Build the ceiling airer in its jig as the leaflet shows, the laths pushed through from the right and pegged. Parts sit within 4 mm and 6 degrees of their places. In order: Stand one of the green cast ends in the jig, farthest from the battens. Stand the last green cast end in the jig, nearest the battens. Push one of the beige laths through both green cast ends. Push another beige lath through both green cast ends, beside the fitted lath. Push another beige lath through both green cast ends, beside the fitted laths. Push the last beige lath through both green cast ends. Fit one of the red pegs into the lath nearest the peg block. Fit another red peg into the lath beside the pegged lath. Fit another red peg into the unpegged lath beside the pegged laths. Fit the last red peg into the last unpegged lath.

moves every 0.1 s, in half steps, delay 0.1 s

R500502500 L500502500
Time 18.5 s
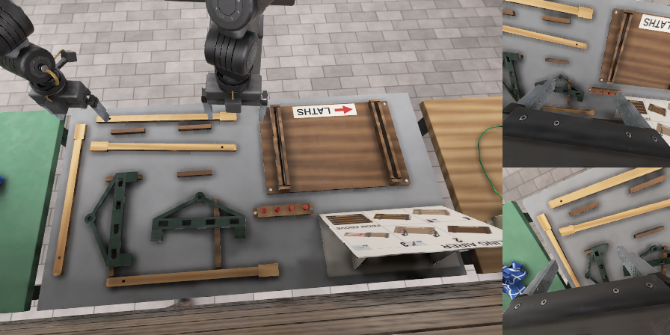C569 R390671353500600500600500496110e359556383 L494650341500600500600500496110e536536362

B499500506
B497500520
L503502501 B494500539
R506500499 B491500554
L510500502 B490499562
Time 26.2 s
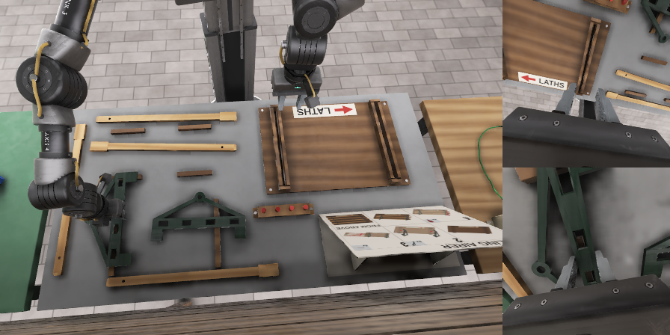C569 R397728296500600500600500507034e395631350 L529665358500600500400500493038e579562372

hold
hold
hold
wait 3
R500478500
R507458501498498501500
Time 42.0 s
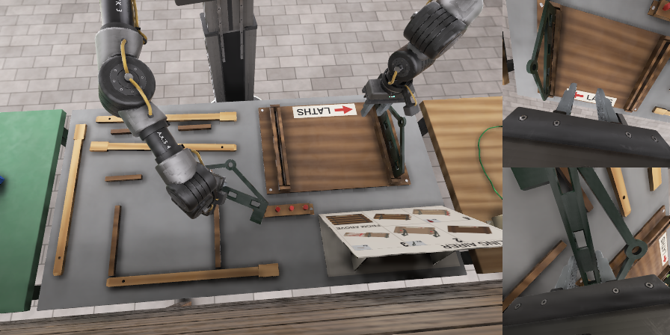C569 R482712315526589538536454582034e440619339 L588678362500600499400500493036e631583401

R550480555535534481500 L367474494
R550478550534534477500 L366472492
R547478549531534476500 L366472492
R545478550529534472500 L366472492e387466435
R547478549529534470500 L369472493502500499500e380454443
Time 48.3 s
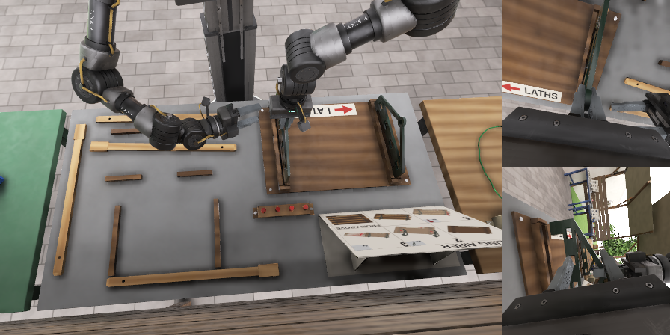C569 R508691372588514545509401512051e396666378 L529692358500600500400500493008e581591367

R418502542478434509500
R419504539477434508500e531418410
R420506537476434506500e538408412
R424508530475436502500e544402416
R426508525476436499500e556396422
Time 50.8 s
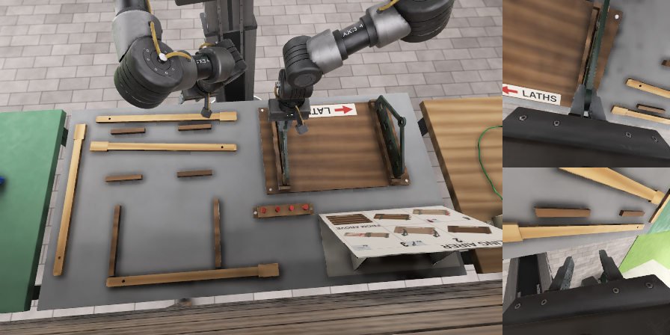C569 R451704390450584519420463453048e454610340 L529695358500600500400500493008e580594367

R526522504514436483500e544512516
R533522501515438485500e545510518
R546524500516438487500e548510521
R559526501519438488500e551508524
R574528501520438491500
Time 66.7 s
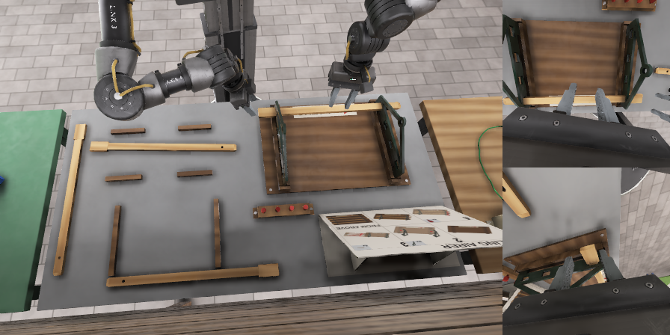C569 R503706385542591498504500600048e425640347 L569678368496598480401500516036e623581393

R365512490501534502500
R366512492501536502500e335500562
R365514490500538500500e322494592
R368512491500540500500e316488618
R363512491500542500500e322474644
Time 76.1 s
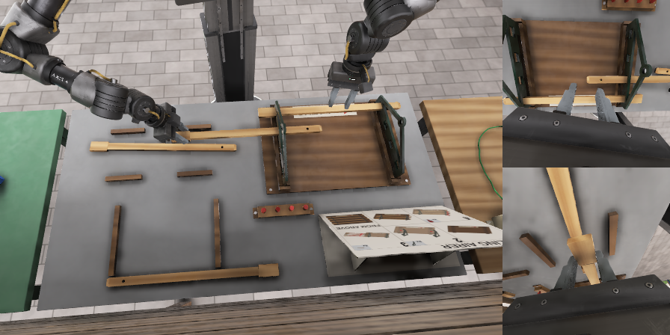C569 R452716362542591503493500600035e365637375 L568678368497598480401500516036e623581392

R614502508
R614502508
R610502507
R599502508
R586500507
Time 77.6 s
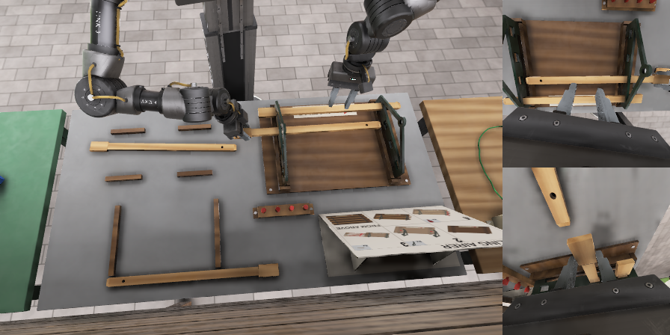C569 R501716366543590503493500600035e410653359 L568678368497598480401500516036e623581393

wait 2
R510502502500500500500
R519502503
R529502503
R536500502
R538500503
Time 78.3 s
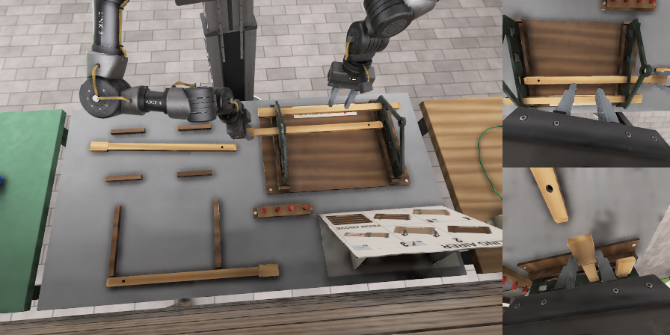C569 R504716366543590503493500600035e413654358 L568678368497598480401500516036e623581393

R541500504499500498500
R545502503
R549500503
R552500504
R550500505
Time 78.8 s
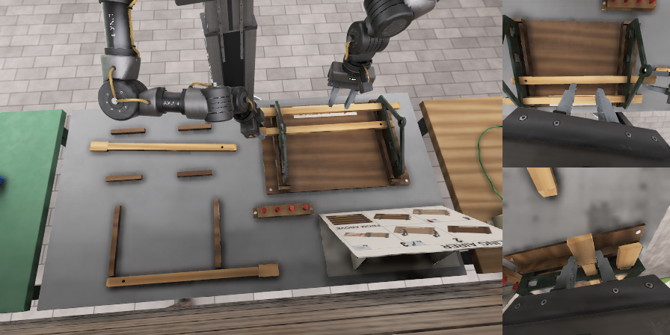C569 R515716367543590503493500600035e424655357 L568678368497598480401500516036e623581393

R541500504
R529500503
hold
R504502500500500500513
hold
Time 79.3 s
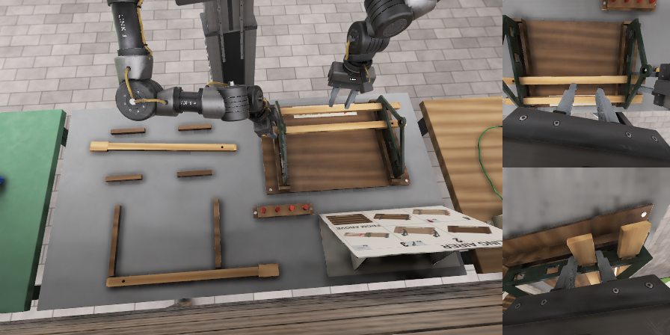C569 R524716367543590503493500600035e433655357 L568678368497598480401500516036e623581393

hold
hold
hold
hold
R489480500
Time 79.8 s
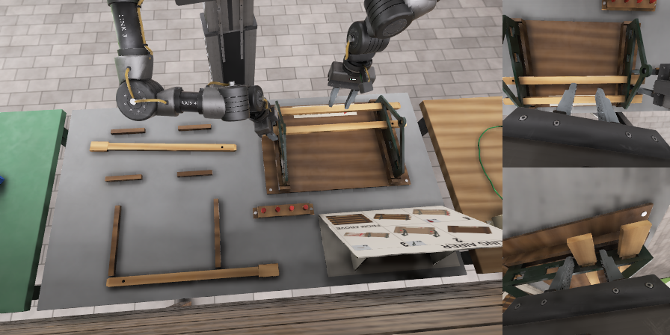C569 R524716367542590503493500600048e434655357 L568678368497598480401500516036e623581393

R476460499
R457452497e465466474
R435460495e445454467
R406478494e411462480
R382494494500502500500e381478501
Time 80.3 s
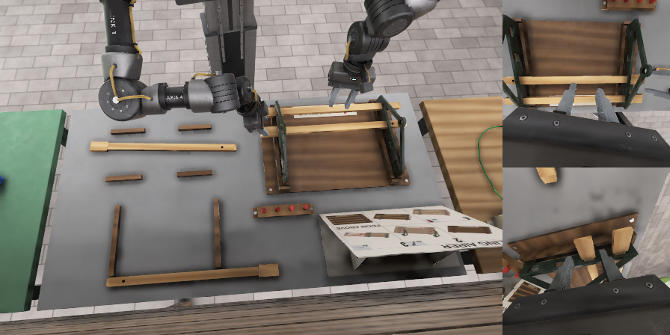C569 R514707367543590503493500600048e427649353 L568678368497598480401500516036e623581393

R367506494
R365510495500502500500
R365514495
R369514495500502500500e365484560
R371514492
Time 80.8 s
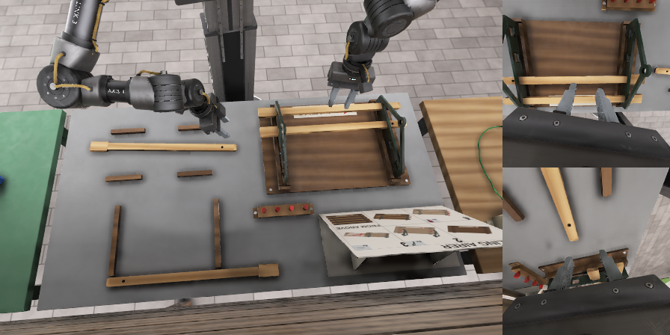C569 R481708365543590502495500600048e394644358 L568678368497598480401500516036e623581393

R367514494
R366512492500502500500
R367512494
R369512493500504500500
R369512493
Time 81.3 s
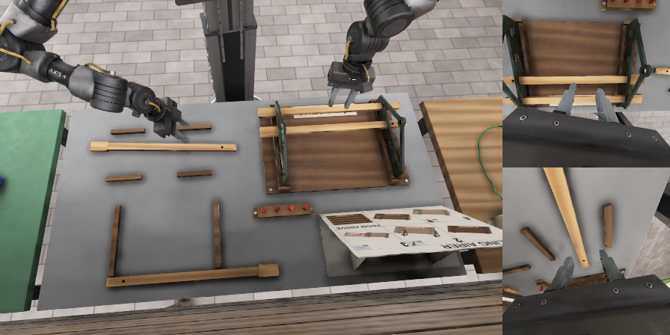C569 R447711363543590501496500600048e363634376 L568678368497598480401500516036e623581393

R369512493
R367512494500502500500
R369512493
R369512493500502500500
R366514492500504500500
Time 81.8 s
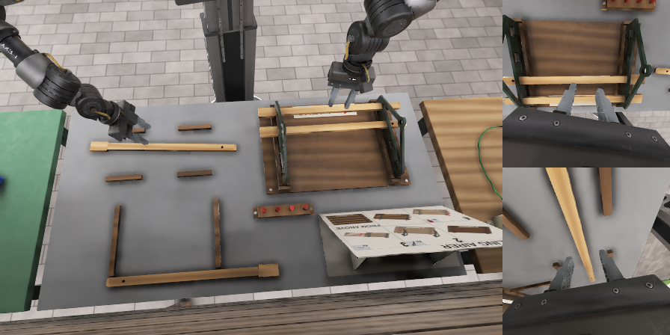C569 R414714362543590500498500600048e346618393 L568678368497598480401500516036e623581393

R369514493
R369512493
R371512494
R378512496501502502500
R395514495
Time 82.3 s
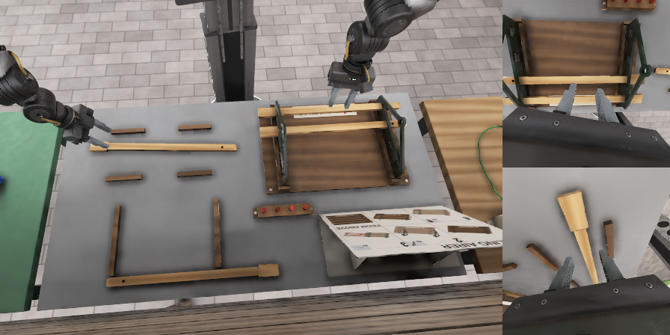C569 R381716360543590500500500600048e340607400 L568678368497598480401500516036e623581393

R433518496
R471522499
R496518500
hold
hold
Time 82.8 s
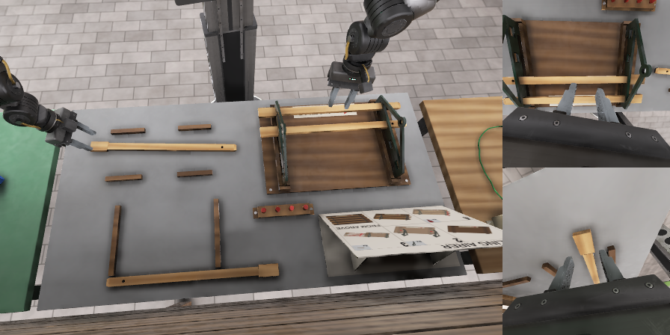C569 R369720359542591500501500600048e340608400 L568678368497598480401500516036e623581393

hold
R500502500
hold
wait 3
R507514501
R513528501498502501500
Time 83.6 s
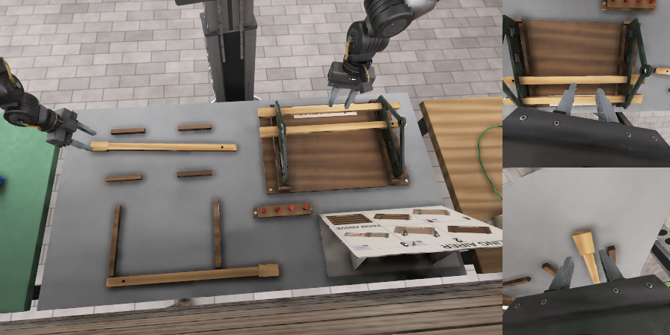C569 R369720359542591500501500600048e340608400 L568678368497598480401500516036e623581393

R518540501
R515538500
R517534499
R513528501
R507518501
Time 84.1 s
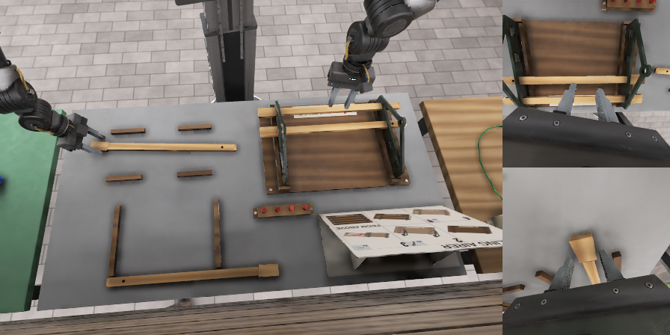C569 R373729359542591499502501600048e342614399 L568678368497598480401500516036e623581393

hold
R500502500
R503502501499500498460
R501502502499500498460
R500502500500500500460
R500502500500500500460
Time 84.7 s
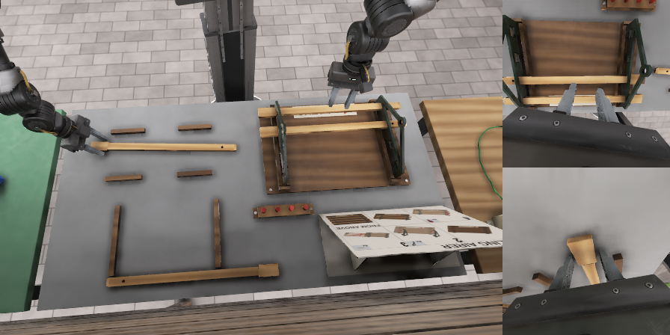C569 R374730359543590498502501600046e343616399 L568678368497598480401500516036e623581393

R500502500500500500490
R500502500500500500490
R500502500500500500490
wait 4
R500488500
R500474500
R503464497
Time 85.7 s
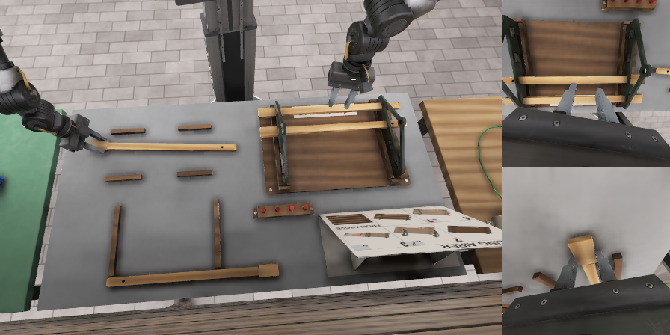C569 R374729359542591498502501600035e343615399 L568678368497598480401500516036e623581393

R510464493
R522468480499498498500
R536474467501496497500
R550480455502494499500e513514470
R561482444502492499500
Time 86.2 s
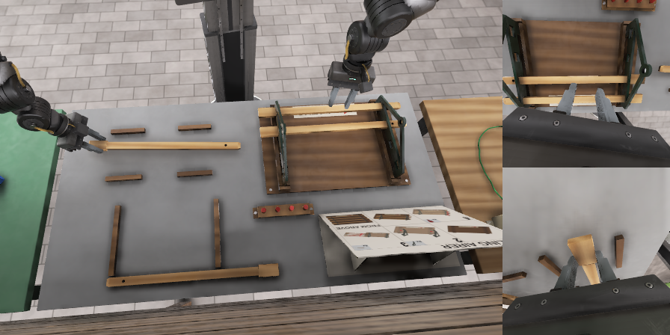C569 R379720355542591499500501600035e342611398 L568678368497598480401500516036e623581393

R566484441501492497500
R571486443501492497500
R567488454
R562492467499496498500
R556496485
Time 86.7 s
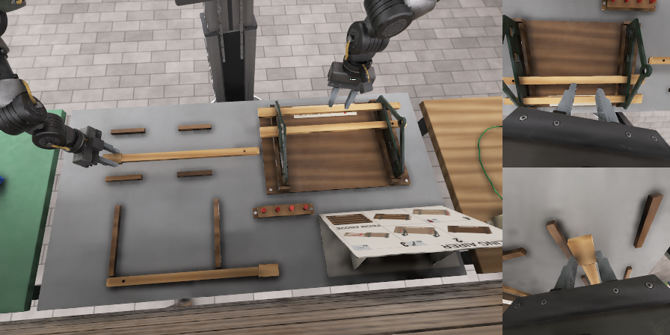C569 R395717341542591502494500600035e348618388 L568678368497598480401500516036e623581393

R553498497
R542500502
R531502502
R516502502501500497500
hold
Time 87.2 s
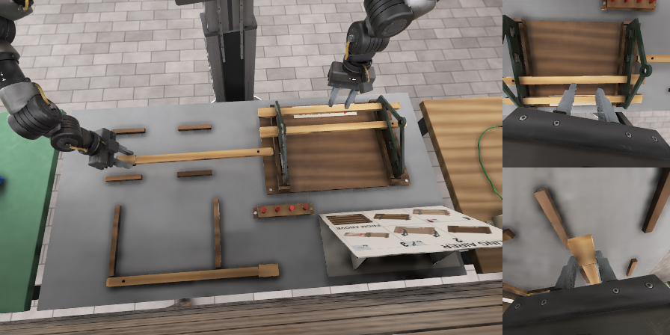C569 R406716340542591503493500600035e351621385 L568678368497598480401500516036e623581393

hold
hold
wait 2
R513500501
R526498500
R539498501
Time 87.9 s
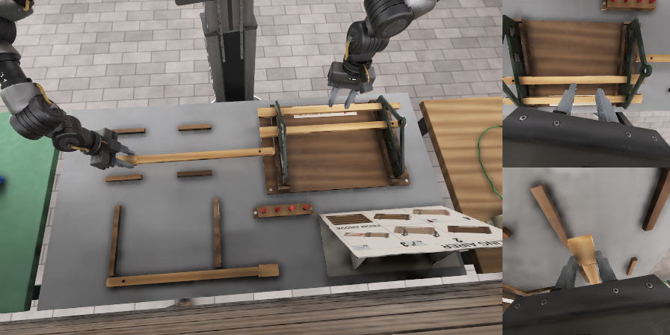C569 R408716340542590503493500600035e351622384 L568678368497598480401500516036e623581393

R545500503
R552502504
R556500504
R568500506
R579500506
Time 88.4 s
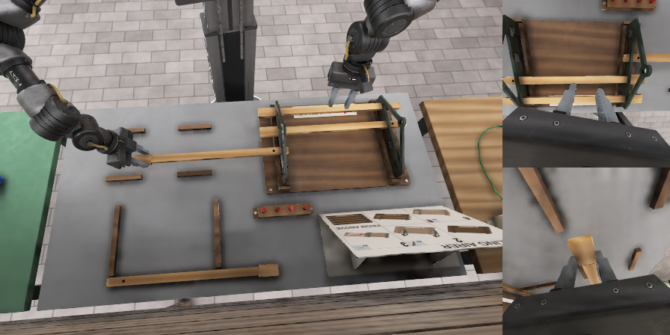C569 R420716341542591503494500600035e354625381 L568678368497598480401500516036e623581393

R595502507e541528463
R605500507
R612502508
R615502509
R612500508
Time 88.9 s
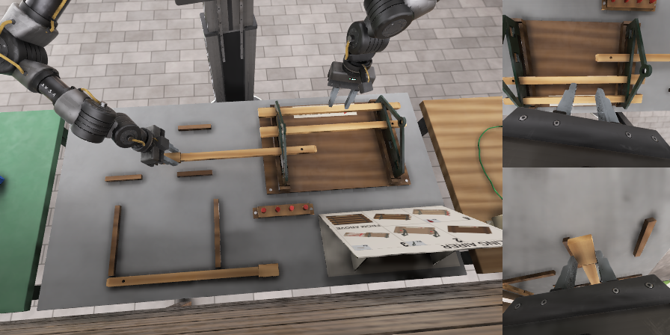C569 R445716343542591503494500600035e365633373 L568678368497598480401500516036e623581392

R614500508
R614500508
R615502509
R612500508
R605500507
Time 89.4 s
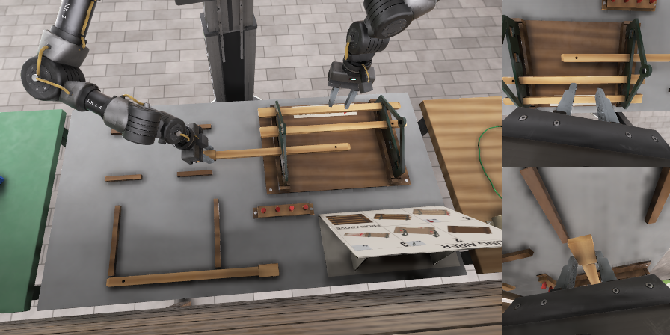C569 R474716345542591503494500600035e385643362 L568678368497598480401500516036e623581392

R595500507
R584500508
R572500506e566506481
R563500506
R548500501
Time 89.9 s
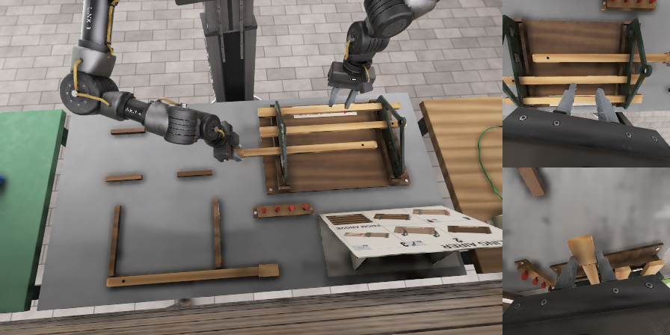C569 R496716346542591503493500600035e405648356 L568678368497598480401500516036e623581392

R534502503
hold
R505502502
hold
R500500500
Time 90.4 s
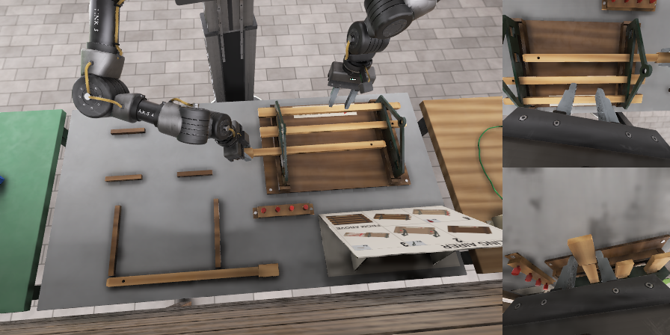C569 R502716347542590503493500600035e412648354 L568678368497598480401500516036e623581392

hold
hold
R510502502500500500500
R520502502
R532502504
R536500502
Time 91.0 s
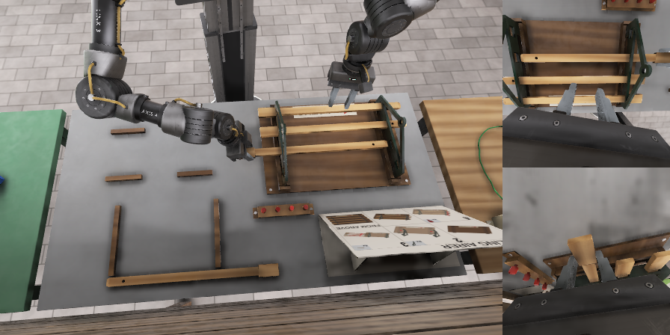C569 R504716347542591503493500600035e414649354 L568678368497598480401500516036e623581393

R538500503
R540500502
R545500504
R549500503
R552500504
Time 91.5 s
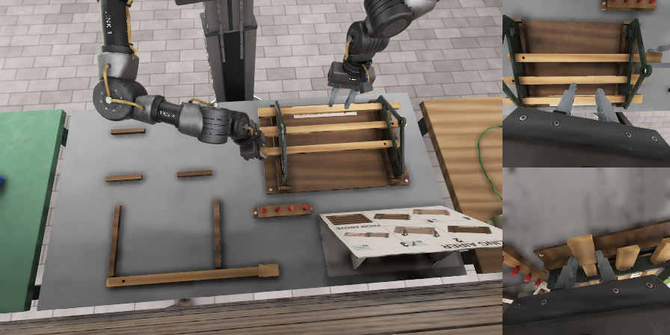C569 R515716348542591503493500600035e424649353 L568678368497598480401500516036e623581392

R552502504
R541502504
R528500503
R513500501
R504502500500502500513
